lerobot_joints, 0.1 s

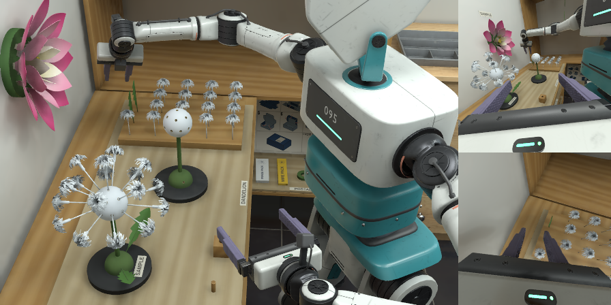R joints 64 78 -60 70 49 -87 -84, 419 -758 984, -1 -58 -82, -96 22 -14, 49. L joints 51 72 -66 119 156 -45 90, 361 79 1064, -1 -98 -17, -100 1 0, 128. Torso joints 391. Base. Camera 781 881 1924, -33 -73 -60, -91 41 1
{"right_j1.pos": 63.9, "right_j2.pos": 77.6, "right_j3.pos": -60.2, "right_j4.pos": 69.6, "right_j5.pos": 48.7, "right_j6.pos": -86.9, "right_j7.pos": -83.7, "right_grip.pos": 39, "left_j1.pos": 50.6, "left_j2.pos": 72.4, "left_j3.pos": -66.4, "left_j4.pos": 119.1, "left_j5.pos": 156.0, "left_j6.pos": -45.0, "left_j7.pos": 90.3, "left_grip.pos": 100, "t1.pos": 391.1, "forward.pos": 0.0, "left.pos": 0.0, "turn_left.pos": 0.0}

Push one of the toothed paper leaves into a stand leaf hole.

{"right_j1.pos": 55.1, "right_j2.pos": 83.9, "right_j3.pos": -64.8, "right_j4.pos": 75.8, "right_j5.pos": 47.2, "right_j6.pos": -77.6, "right_j7.pos": -83.8, "right_grip.pos": 39, "left_j1.pos": 50.6, "left_j2.pos": 72.4, "left_j3.pos": -66.4, "left_j4.pos": 119.0, "left_j5.pos": 156.0, "left_j6.pos": -45.1, "left_j7.pos": 90.2, "left_grip.pos": 100, "t1.pos": 391.1, "forward.pos": -0.2, "left.pos": 0.0, "turn_left.pos": 0.0}
